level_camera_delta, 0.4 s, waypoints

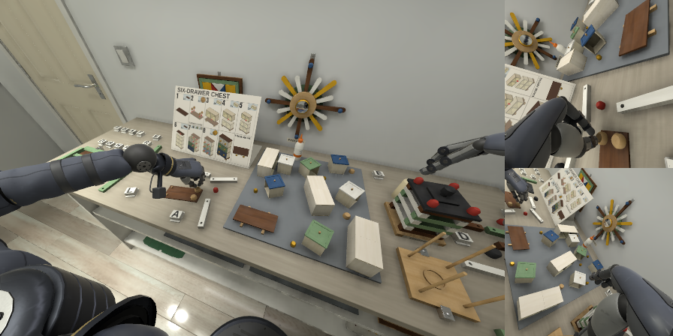R 357 216 184, 0 100 0, -28 0 96, 96, tips 15 -12 123, 21 106 124, 4 106 125, -13 107 122, -28 104 102. L -205 455 421, -10 96 26, -89 3 -45, 0, tips 15 -41 125, 16 -56 126, 6 -44 74, -10 -40 66, -21 -39 59. Base. Head 19 42. Camera 497, 0 66 75, 100 0 0

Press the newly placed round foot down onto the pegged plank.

R500500500t500500500r500500500 L500503500t502482493i503518494m500500498r500500498l500500498 E500500
